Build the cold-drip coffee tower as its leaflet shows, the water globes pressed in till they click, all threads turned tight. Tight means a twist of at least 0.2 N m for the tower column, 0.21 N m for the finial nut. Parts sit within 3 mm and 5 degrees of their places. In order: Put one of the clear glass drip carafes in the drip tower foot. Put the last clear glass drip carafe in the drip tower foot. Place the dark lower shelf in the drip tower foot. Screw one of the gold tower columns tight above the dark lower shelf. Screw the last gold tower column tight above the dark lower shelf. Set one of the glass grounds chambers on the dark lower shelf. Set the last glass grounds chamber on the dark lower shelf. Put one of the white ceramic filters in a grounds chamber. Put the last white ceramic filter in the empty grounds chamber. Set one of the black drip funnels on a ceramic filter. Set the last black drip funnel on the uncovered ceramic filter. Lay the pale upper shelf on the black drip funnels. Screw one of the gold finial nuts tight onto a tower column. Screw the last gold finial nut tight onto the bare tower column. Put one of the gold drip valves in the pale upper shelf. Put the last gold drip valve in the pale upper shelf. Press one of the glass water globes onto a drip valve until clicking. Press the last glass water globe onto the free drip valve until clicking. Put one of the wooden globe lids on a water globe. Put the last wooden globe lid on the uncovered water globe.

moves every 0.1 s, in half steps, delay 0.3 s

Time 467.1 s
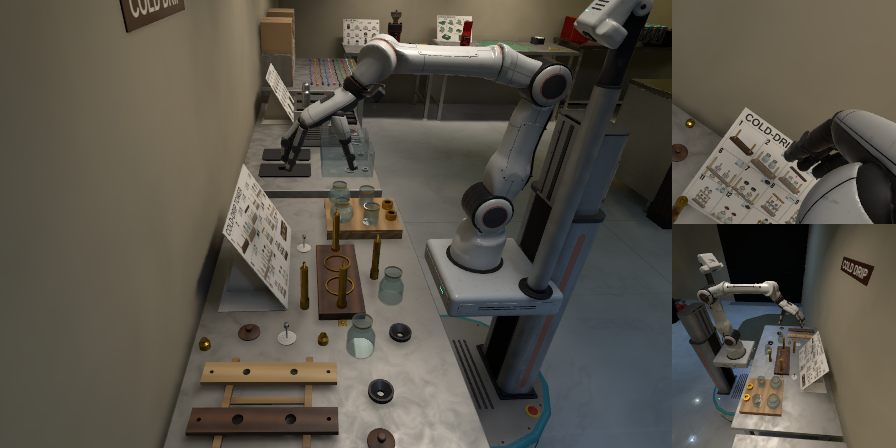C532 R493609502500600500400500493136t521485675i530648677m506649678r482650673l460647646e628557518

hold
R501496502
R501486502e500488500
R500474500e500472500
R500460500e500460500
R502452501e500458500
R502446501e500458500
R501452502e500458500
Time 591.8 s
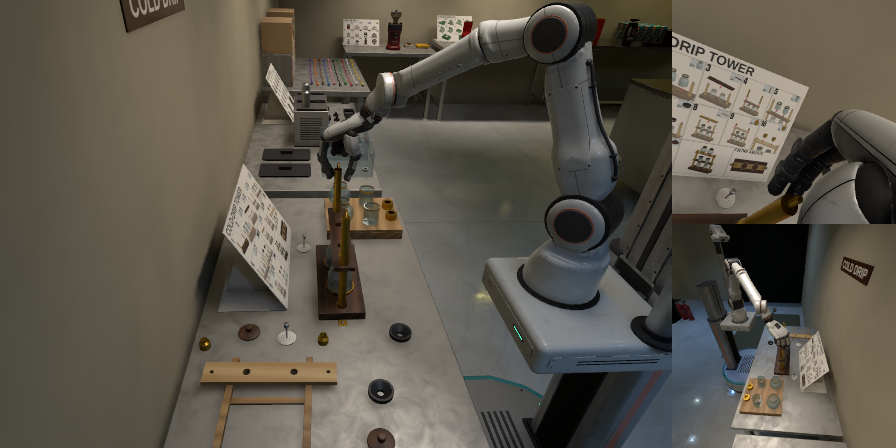C532 R505632539501600501409501541031t522540677i534593678m509593678r486557594l469555584e602523462

R502498501498440501500
R502500501498428501500
R502500501498416501500
R501498502498412499500
R501500502498412499500t500502500i500498500m500498500
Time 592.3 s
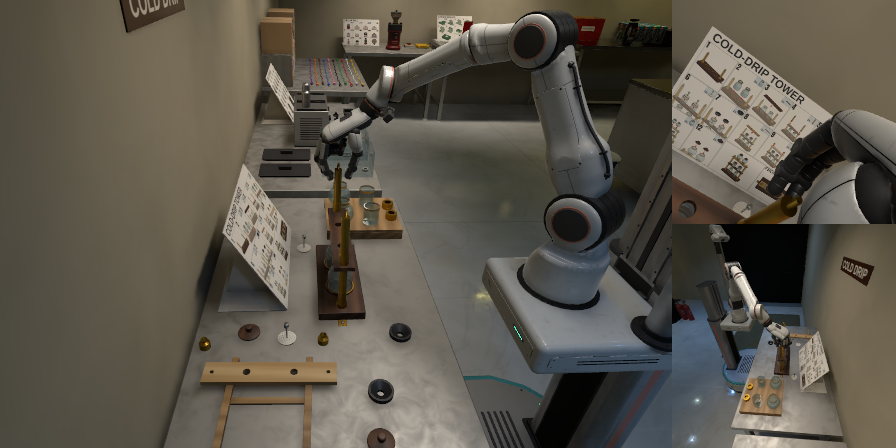C532 R505632539500600501400500492031t522540677i534593678m509593678r486557594l469555584e599527471

R501500502495418497500t500504499m500498499r500500499
R502500499497422497500t500501500m500499500r499500500
R502500499497430497500t499500500i500499500m500499500r499500500
R501500498497458497500t499503500i500494499m500496500r500500501
Rt500504500i500494500m500495500
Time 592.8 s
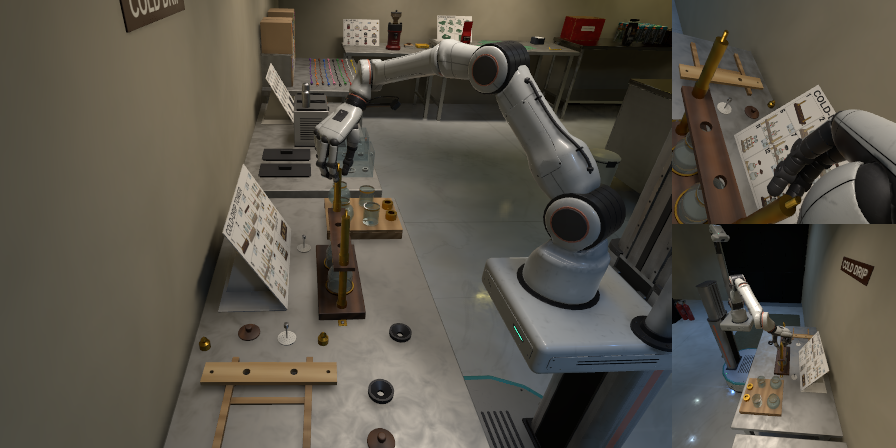C532 R505632540499600501436500423027t522543676i534591678m509591678r486557594l469555584e588544488

Rt500505500i500495500m500495500
Rt500504500i500497500m500496500
Rt500502499i500499499m500499499r500500499
Rt501509497i499495498m500496498r500501496l501501498
Rt501510497m499496498r500500496l501501496
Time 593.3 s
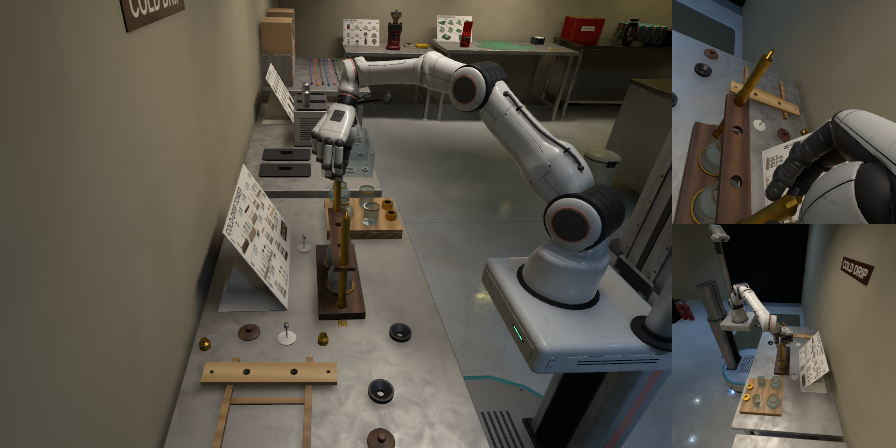C532 R505632540500600500458500409018t521546677i534585678m509586678r486557594l469555584e580555494

Rt501511497i499494499m499494498r500500496
R503496497500520500500t502518494i498491497m499491496r500500496l501501496
R503496497500550500500t502521492i498489496m500489495r500500496l501501497
R503496497501572502500t503525490i498487495m500488494r500501496l501501497
R503496495501582502500t503528489i498486495m500487494r500501496l500501497
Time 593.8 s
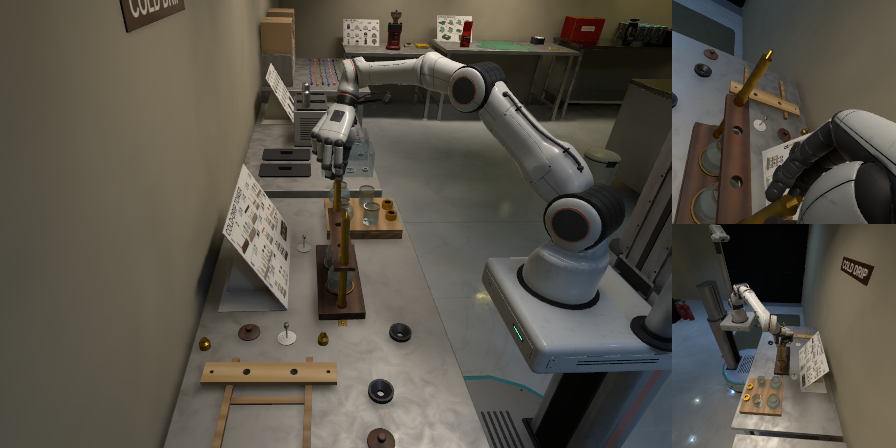C532 R505632540500600500457500410013t522550676i533583678m508585677r486557590l470556581e580556494

R503496495502586501500t504529489r500501496l500501497
R503496495503588503500t504530489i497485495m499485494r500501496l500501497
R503496495503588503500t504530488r499501496l500501497
R503496495503580503500
R503496495505566503500r499502498l500501498
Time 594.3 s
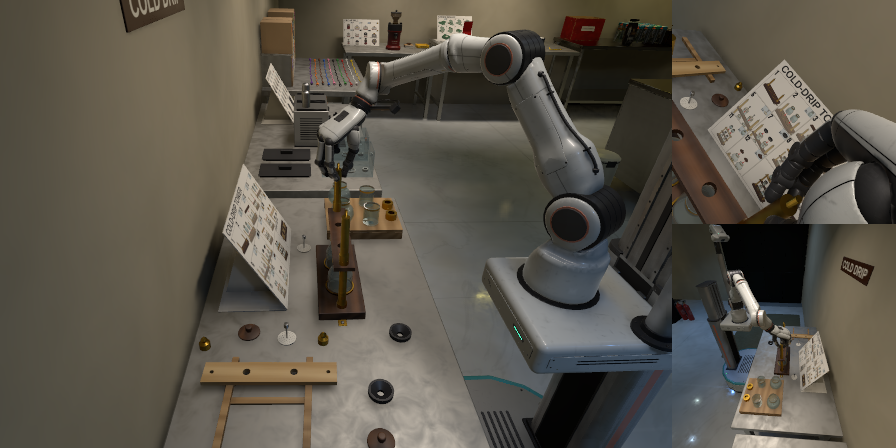C532 R505632539502600499409501459011t521551675i534582677m509584677r486558584l470558576e592537483

R501496496504556501500
R501496496502554499500
R501498496502548499500
R501498496504540499500
R501498496504534499500
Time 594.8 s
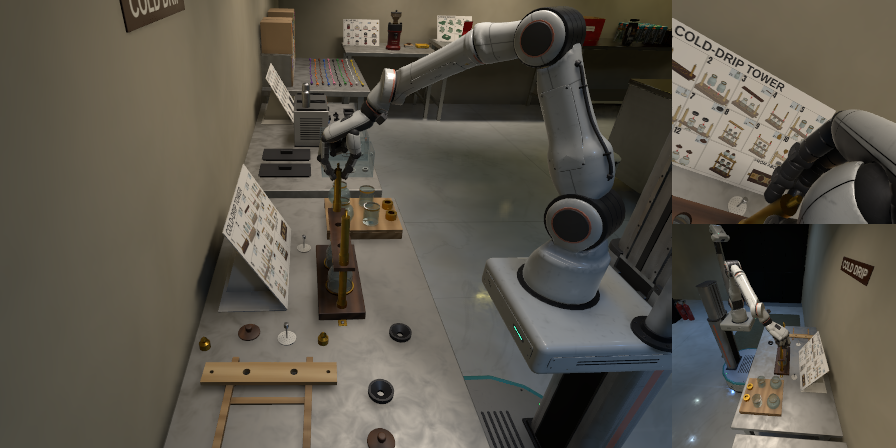C532 R505632539500600499403500524010t521551675i534582677m509584677r485560580l469560572e601525468

R501498498502534499500
R501498498502532499500
R501498496502532499500
R501498496502534499500
R499498498499534498500
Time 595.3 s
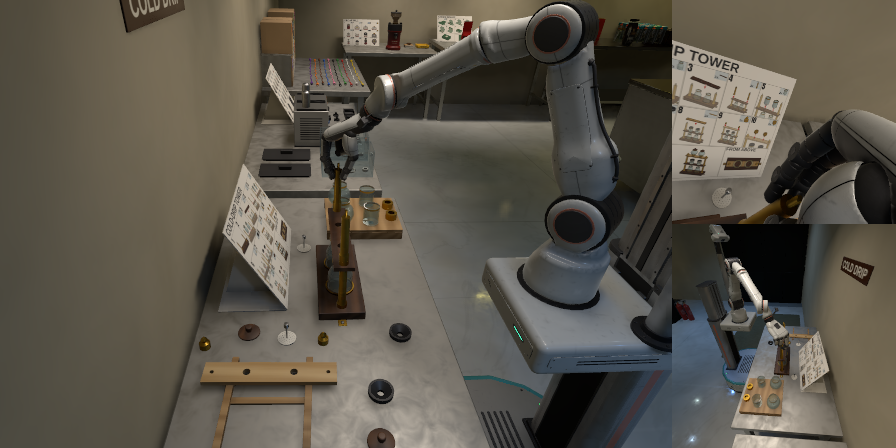C532 R505632539500600499418500557010t521551675i534582677m509584677r485560580l469560572e603522461

R499498498499534498500
R499498498501534498500
R501498496502532499500t505530488i496485494m499485493r500501499
R499498498502534499500
R499498498499546498500
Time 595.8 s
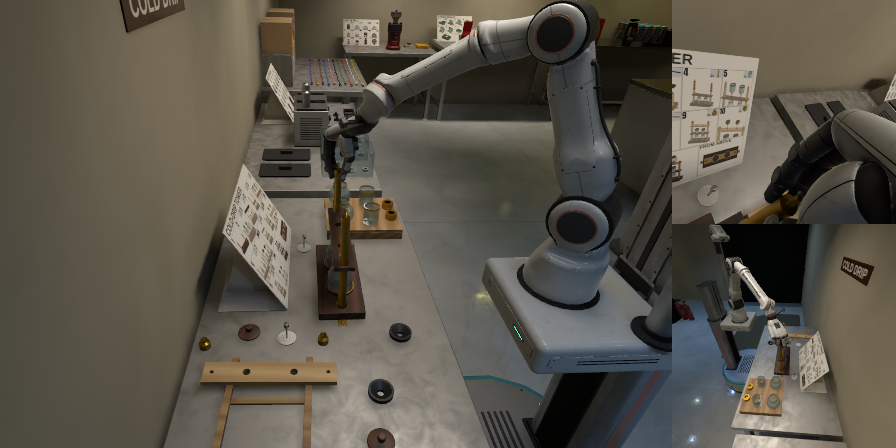C532 R505632538499600499439500580010t521551675i534582677m509584677r485560580l469560572e602522458

R499498498499562498500
R499498498501574498500
R499498498501582498500
R498498499499588498500
R498498501499590498500
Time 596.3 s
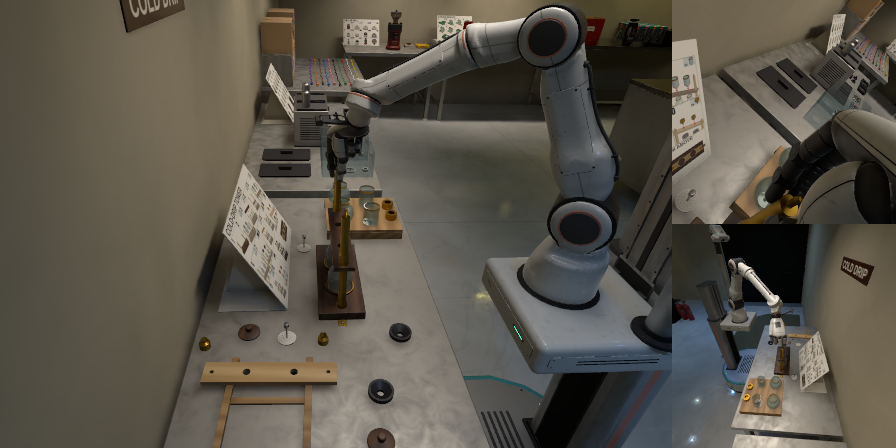C532 R505632538499600499480500598010t521551675i533582677m508584677r486561579l469560572e597523457

R500498500499592496500
R500498500497588497500
R501498502498586499500
R501498502498580499500
R500498500498572499500
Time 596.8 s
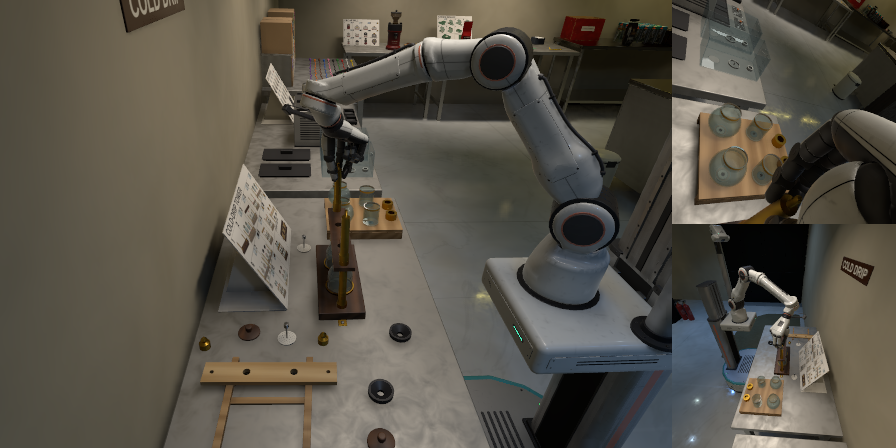C532 R504632539499600501559500581010t521551675i533582677m508584677r486561579l469560572e579535462

R502496499498564501500
R502496501498556501500t504525490i498486494m500487494
R502498499498538501500t502511497i499494498m500495498
Rt500499500i500501500m500501500
Ri499502500
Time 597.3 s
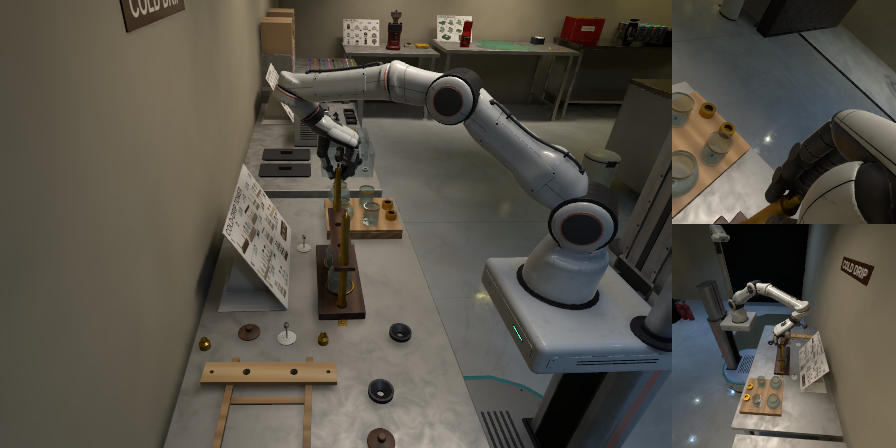C532 R504632539500600501597500525010t521551675i533582677m508584677r486561579l469560572e563555473

R501498498498500501500t500498500i499502500m500501500
Rt501498500i500502500m500502500
Rt501496500i500505500m500504500r500500501l500500501
Rt501494500i500507500m500507500r500499502l500499502
Rt500494501m500506500r500497509l501497507
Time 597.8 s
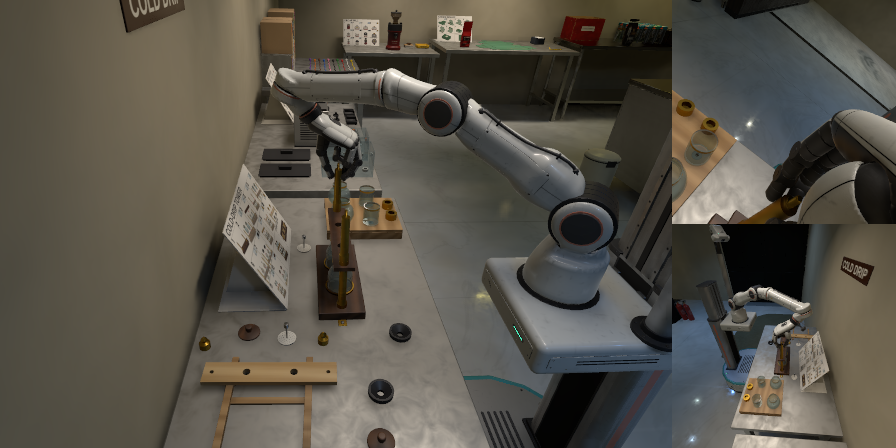C532 R504632540500600500599500514016t520548676i533585678m508586678r486561579l469560572e560563477

Rt500496501m500503500r500498506l501498505
Rr500496506l501498507
Rr500498505l501499506
hold
Rr500500503
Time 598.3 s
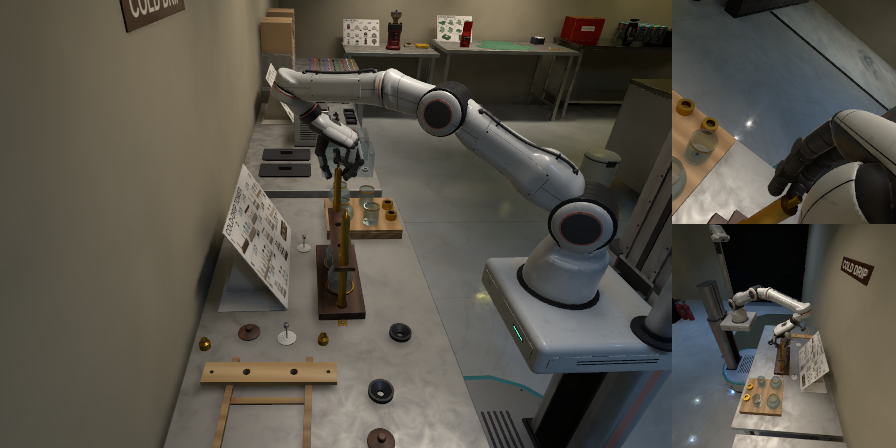C532 R504632540500600500599500514030t521541676i533592678m508593678r486558587l469557578e560563477

Rr500501502l500500501
Rr500501502
Rr500501502
hold
R503498497
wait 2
R503496497500476500500t501499500
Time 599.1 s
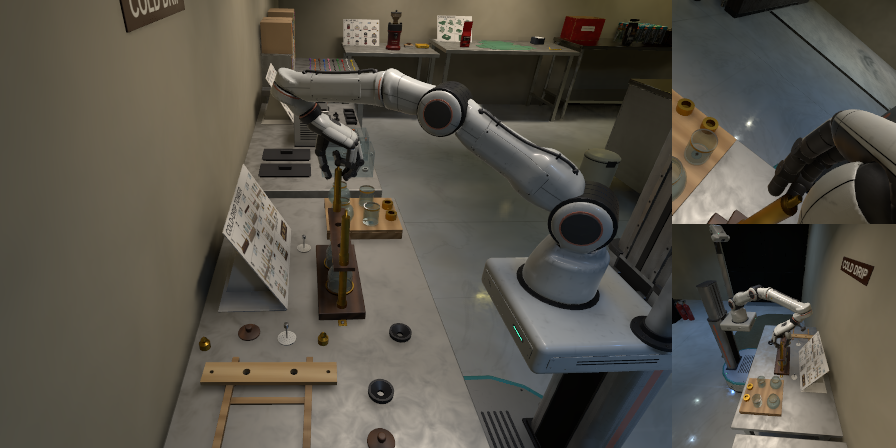C532 R504632540500600500599500514030t521541677i533592678m508593678r486557593l469556584e560563477

R503496497500450500500
R503494495501440502500
R501496496501434502500
R501496496502424499500
R503494495502418499500
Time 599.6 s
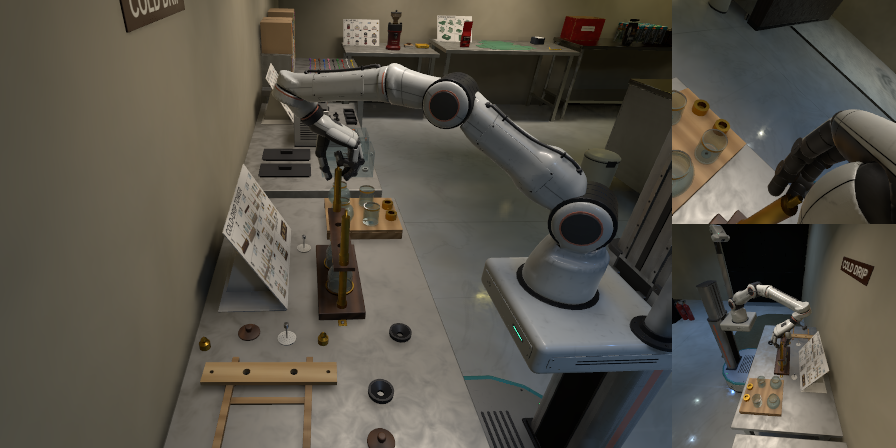C532 R504632539500600500595500531031t521540677i533592678m508593678r486557594l469556584e563556474

R505494495502414501500
R505494495501410502500
R505496495501408502500
R503496497501410504500
R505496496501416504500
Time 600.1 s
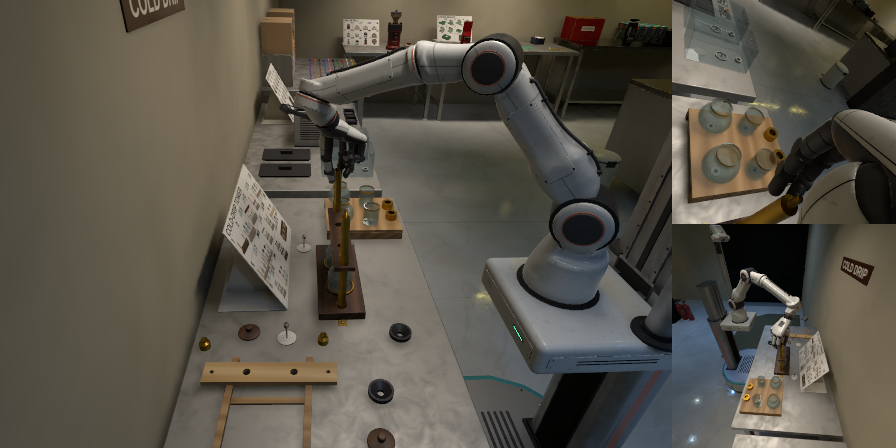C532 R504633539501600499552500586031t522540677i533592678m508593678r486557594l469556584e578535463

R506494498501424504500
R506496498501432504500
R504496499501444504500
R504496501501458502500
R502496501501466502500
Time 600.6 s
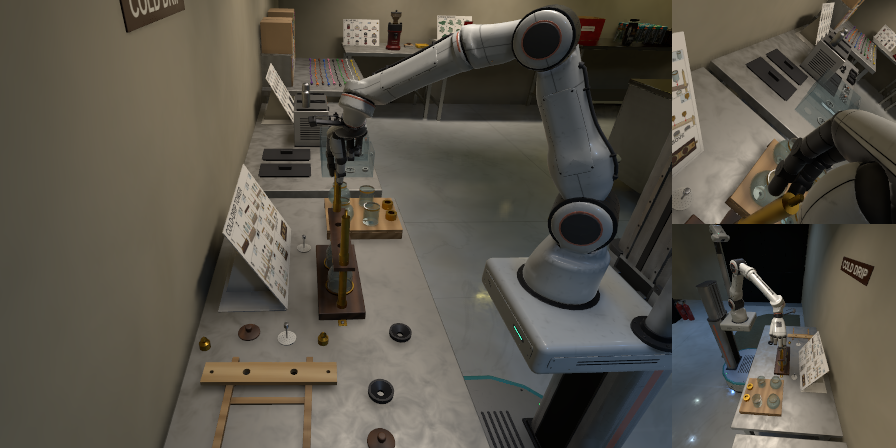C532 R505633538501600499474501597031t522540677i533592678m508593678r486557594l469556584e596524457

R504498501499466502500
R504496501499466502500
R502496501501466502500
R502496501501468502500
R502496501499468502500
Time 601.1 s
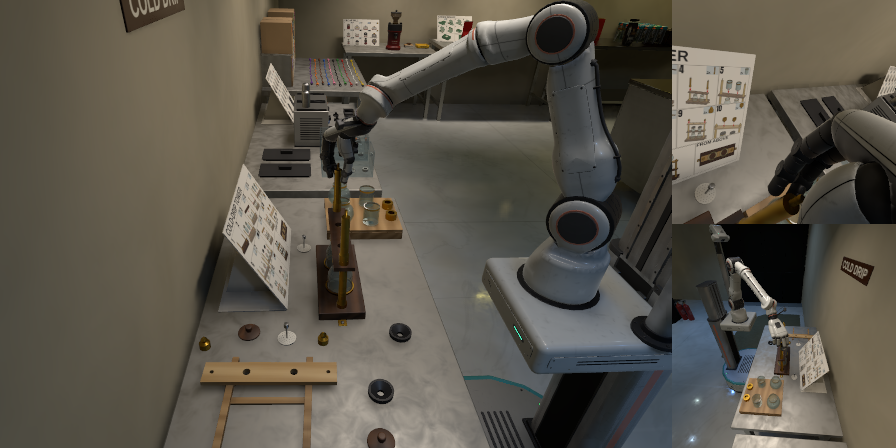C532 R505633538501600500437501578031t522540677i533592678m508593678r486557594l469556584e601522458

R502496501499466502500
R502498501501466502500
R502498499501466502500
R502498499498466501500
R502498501498458501500
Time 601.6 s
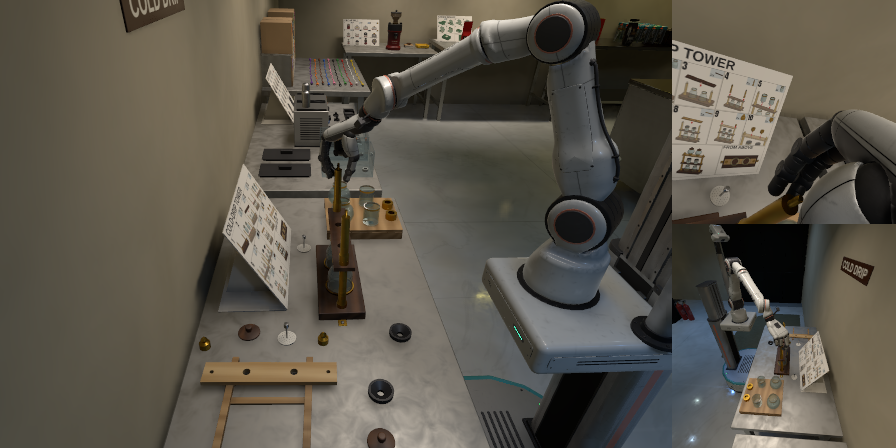C532 R505632538501600500416501555031t522540677i533592678m508593678r486557594l469556584e603522461

R502498501498450501500
R502496501499444502500
R501496502499438502500
R501498502498426501500
R503500503498416499500
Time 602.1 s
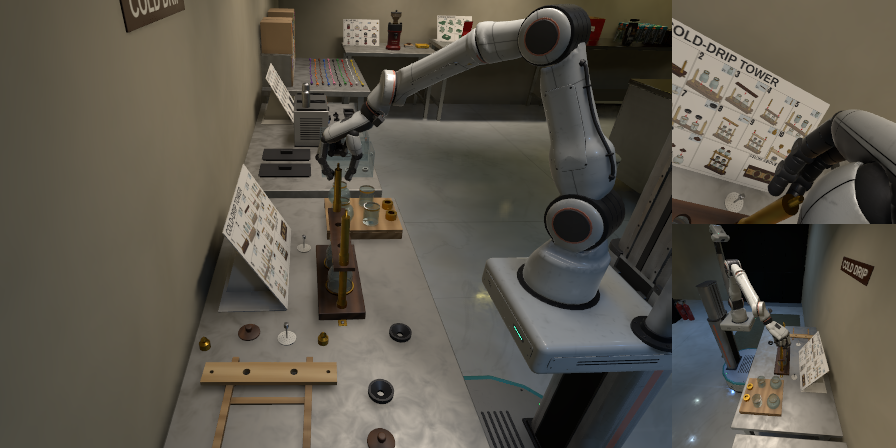C532 R505632538501600501402501520031t522540677i533592678m508593678r486557594l469556584e601525467

R503500503498414499500
R501500504496414499500t500502500m501499500
R501500502496416499500t500504499
R500500500498420499500t500501500
R500500500497432497500t500503499i500499500m500499500
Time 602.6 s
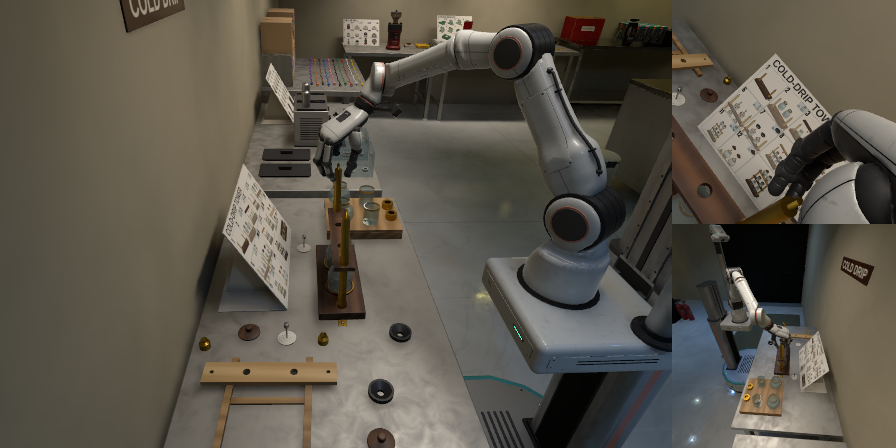C532 R505632539500600502413501451031t522540677i533592678m508593678r486557594l469556584e593536481

R501500498497462497500t500498500i500501500m499500500
R501500498t500503500i500496500m500496500
hold
Rm500496500
Rt500503500i500496500m500496500
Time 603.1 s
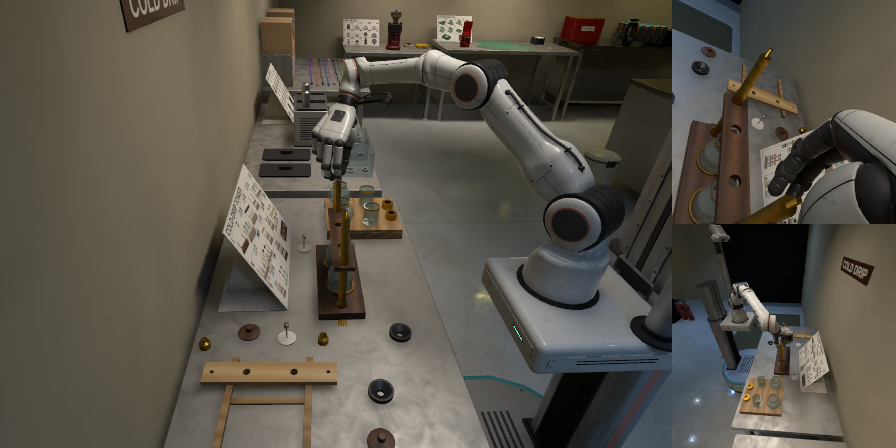C532 R505632540499600500458500409027t522543676i533592678m509592677r486557594l469556584e581554493

Ri500496500m500496500
Rt499503500
Rt499500500i501500500m500499500
Rt501510498i500496499m499495498r500500497l501500498
Rt501512496i499495498m499494497r500500496l501501496
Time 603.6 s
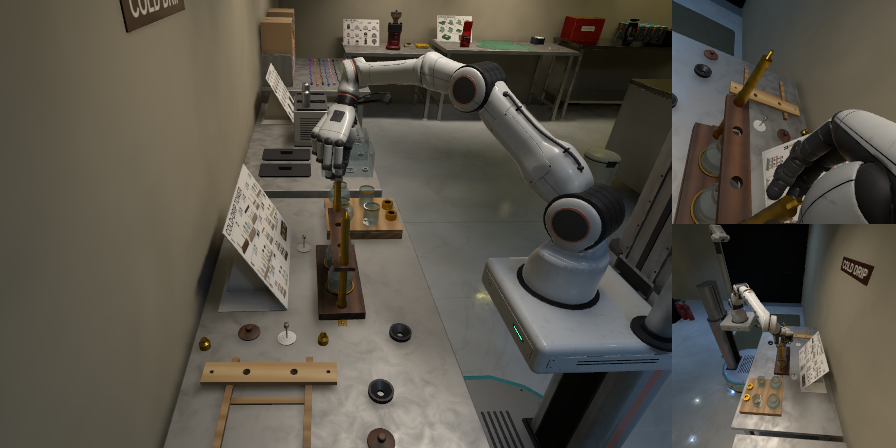C532 R505632539500600500458500409018t522547676i533586678m509586678r486557594l469556584e580555494

R504498499500522500500t501513496m499493497r500500496
R503498497500554500500t501514495i499495498m500492496r500500496l501501496
R503496495502574499500t501518494i499492497m500490496r500500496l501501497
R503496495502582501500t502521492i498490496m500489495r500501496l501501497
R505496495503586503500t503526490i498488496m499487494r500501496l500501497
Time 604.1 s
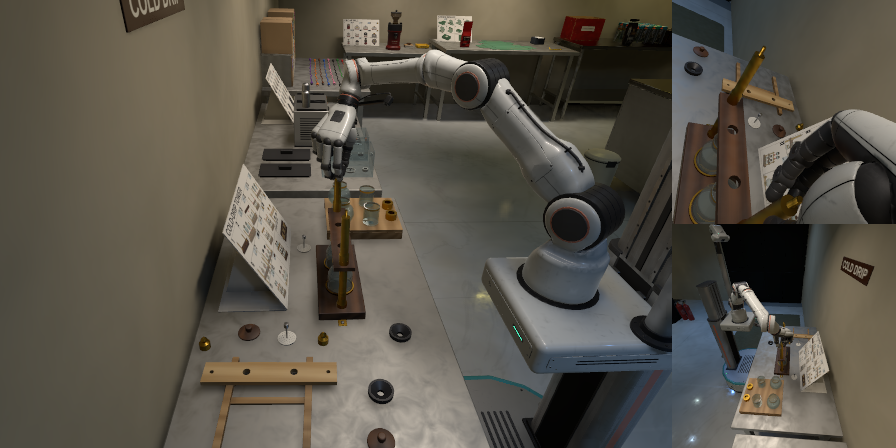C532 R505632540500600499448500415012t522550675i533583677m508585677r486557590l470557580e582553493

R505496495503588503500t503529488i497488495m499485493r500501496l500500497
R503496495503588503500r499501496l500501497
R503496495503582503500t503530488i497486495m499484493r499501496l500501497
R503496495503568503500r499501497
R501496496502556501500
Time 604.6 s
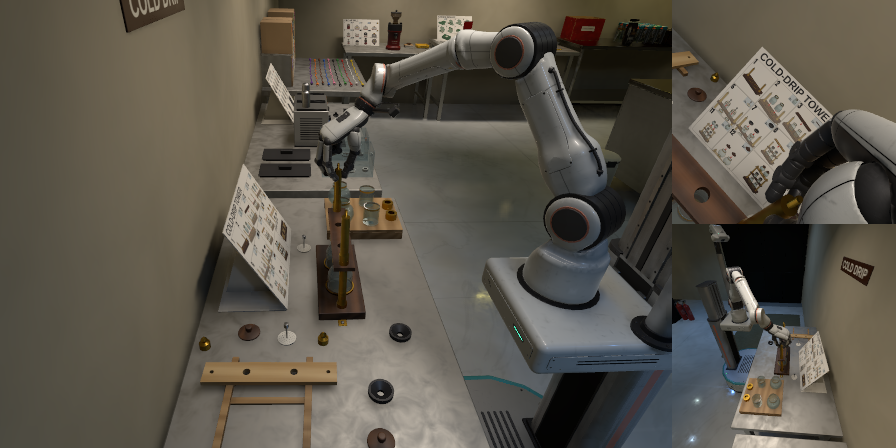C532 R505633539501600499403501476011t522551675i533582676m508584677r486558583l470558575e595533479

R501496496502552499500m500484493r500502499l500500499
R501496496504546499500
R501496498504538499500
R503496497502534499500
R503496497502534499500
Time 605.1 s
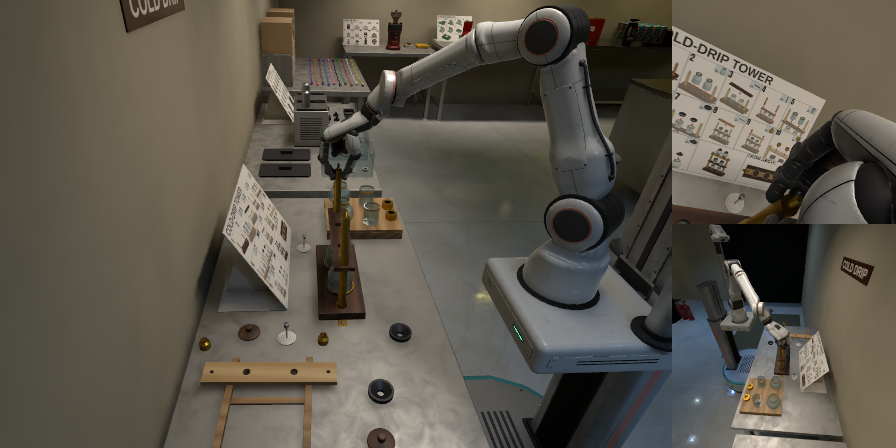C532 R505633538500600498406501534010t521551675i533582677m508584677r486560580l469559573e601524466

R501496496502534499500
R501496496502534499500
R501496498502534499500
R501496498502532499500t502529489r500501499
R501496498501532498500
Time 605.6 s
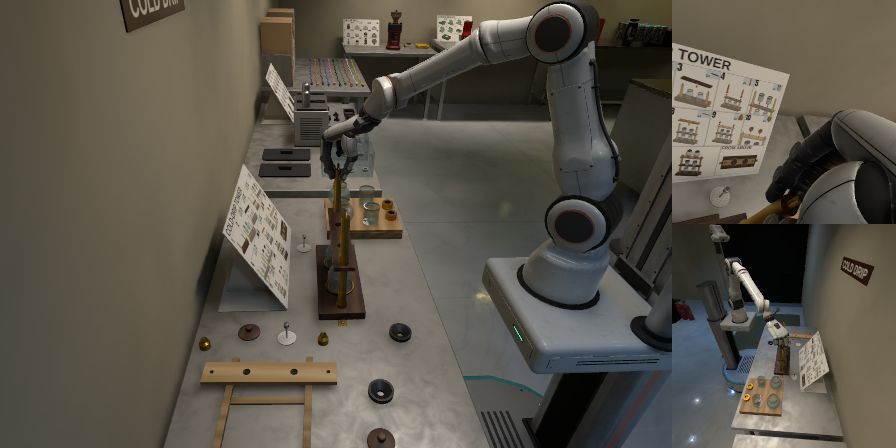C532 R505633538500600499422500562010t521552675i533582677m508584677r486560580l469559572e603522460

R501496498501534498500
R501498498501536498500
R501498498502536499500
R501498498500546500500
R501498498499564498500
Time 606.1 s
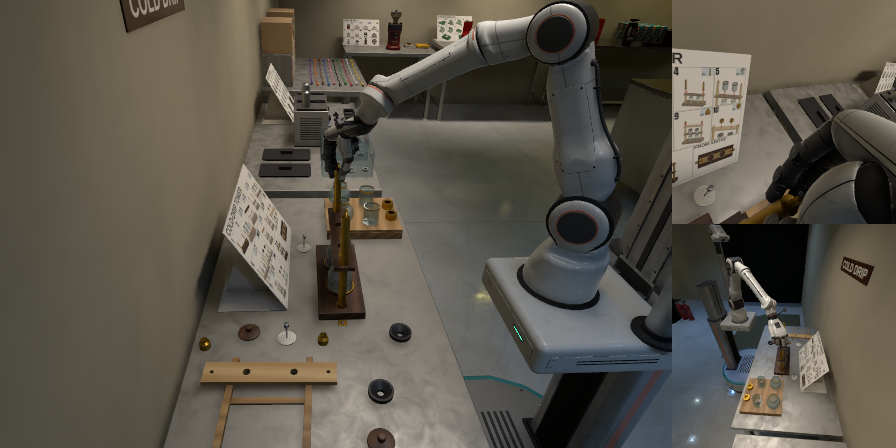C532 R505633538500600499445500583010t521552675i533583677m508584677r486561579l469559572e601522458

R499498498501574498500
R499498498501582498500
R500498500499588498500
R500498500499592498500
R502498499499592498500
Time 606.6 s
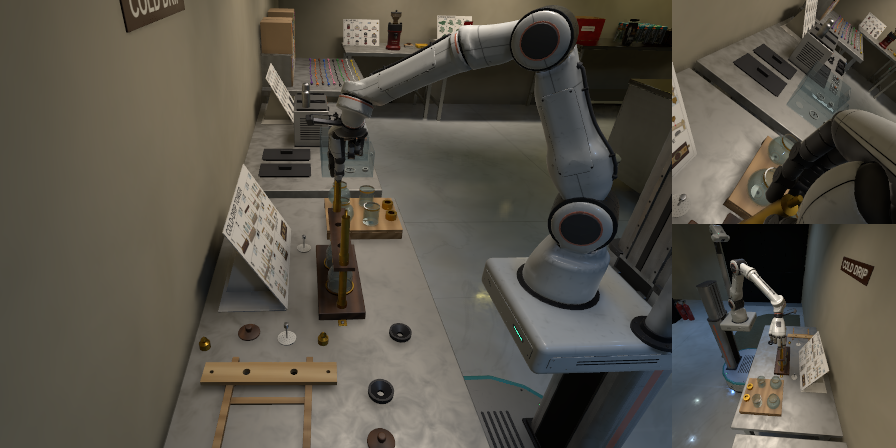C532 R504633538499600500496500600010t521552675i533583677m508584677r486561579l469559572e594524457

R502498499498590499500
R502498499497586497500
R502498499498580499500
R502498499498570499500
R504498499498564499500
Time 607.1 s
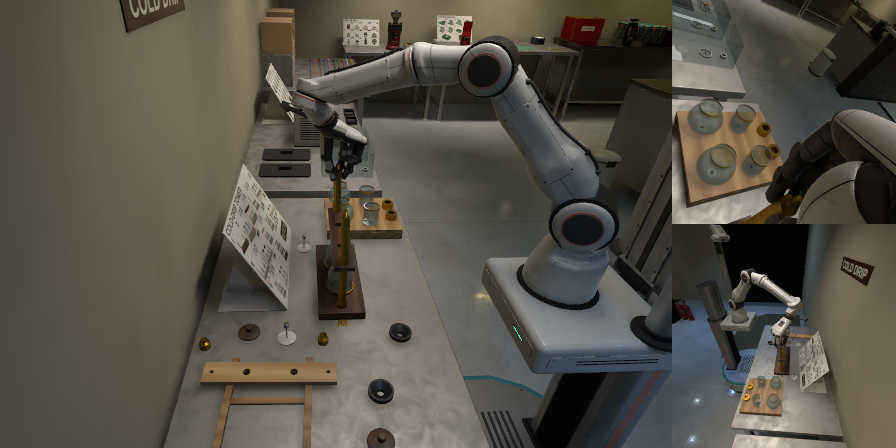C532 R504632539499600501573500569010t521551675i533582677m508584677r486561579l469559572e575539464

R504498499498556501500t501522492i498489496m500488495
R503498497498534501500t500508498i499496499m500496499
R503498497498512501500t500499500i500501500m500501500
Rt500499500i500501500
Rt500499500i500502500m500502500
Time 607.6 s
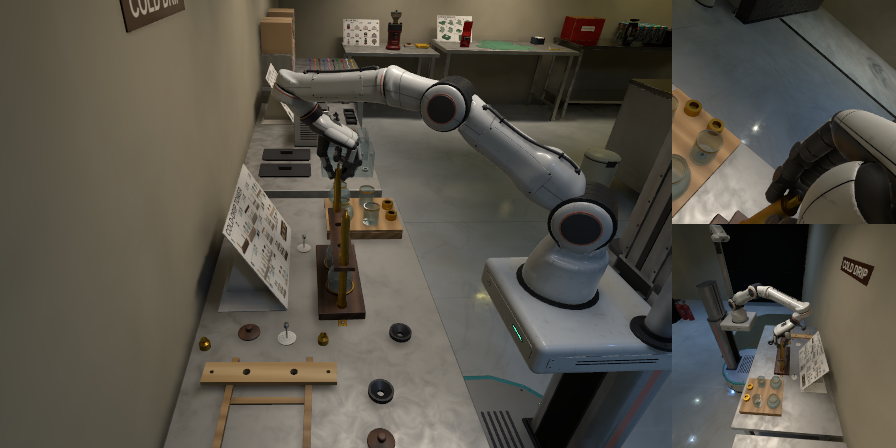C532 R504632540500600501599500515011t521551676i533582677m508584677r486561579l469559572e561560476

Rt500498500i500502500m500502500
Rt500494500i500506500m500506500r500499502l500499502
Rt500492500i500508500m500506500
Rm500504500r500497509l501497507
Ri500502500r500498506l501499504
Ri500500501l501498508
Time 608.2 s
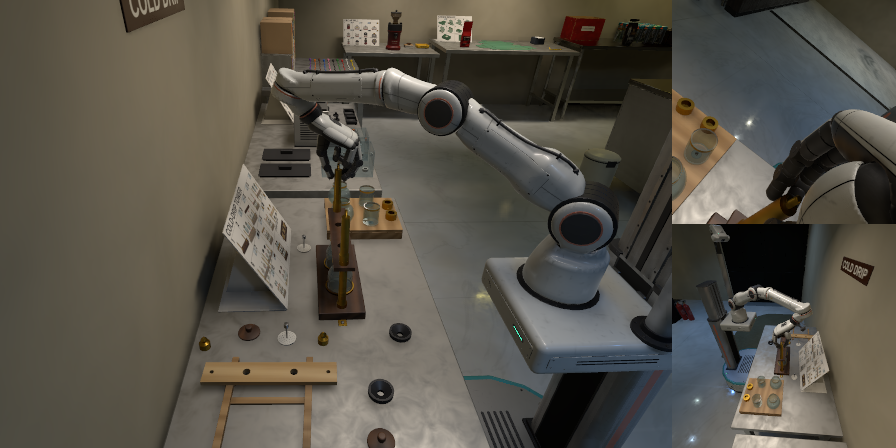C532 R504632539500600500599500513019t521547676i533587677m508588678r486561580l469559572e560563477

Rr500498505
Rl501499506
Rt500500501
Rr500500503
R501496498500496500500r500501502
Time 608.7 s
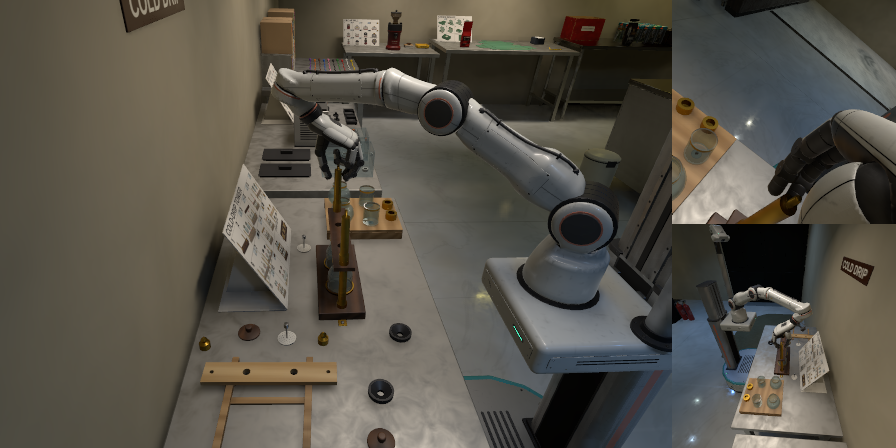C532 R504632539500600500599500514030t521541676i533593678m508592678r486557588l469556582e560563477

R503496497500476500500
R503496497500454500500
R503496495500442500500
R501496496502434501500
R501496496502424501500
